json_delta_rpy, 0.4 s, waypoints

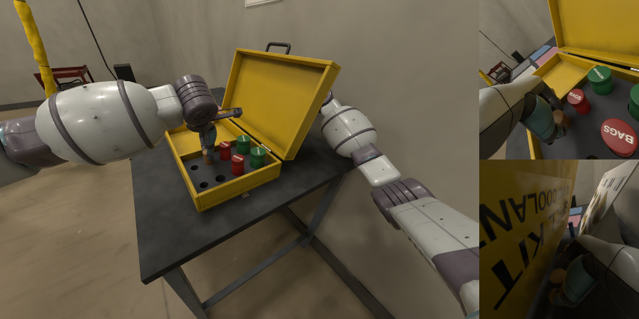R 851 -419 74, -11 70 -71, 99 16 0, 58, tips 21 19 153, 30 97 154, 6 97 155. L 753 -112 96, 1 0 -100, -99 11 0, 30, tips 21 -32 153, 30 -81 154, 6 -83 154. Base. Head -22 38. Camera 258 -32 440, 73 -29 -62, -37 -93 0

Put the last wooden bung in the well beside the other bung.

{"right": {"position": {"x": -0.1, "y": 0.0, "z": 0.3}, "grip": 0.35, "thumb": {"thumb_x": 0.0, "thumb_y": 10.3, "thumb_z": 0.0}, "index": {"index_x": 0.0, "index_y": -9.2, "index_z": 0.0}, "middle": {"middle_x": 0.0, "middle_y": -10.4, "middle_z": 0.0}}, "left": {"position": {"x": -0.1, "y": 0.2, "z": -0.3}, "grip": 0.24, "thumb": {"thumb_x": 0.0, "thumb_y": 1.1, "thumb_z": 0.0}, "index": {"index_x": 0.1, "index_y": -1.1, "index_z": 0.0}, "middle": {"middle_x": -0.1, "middle_y": -1.1, "middle_z": 0.0}}}
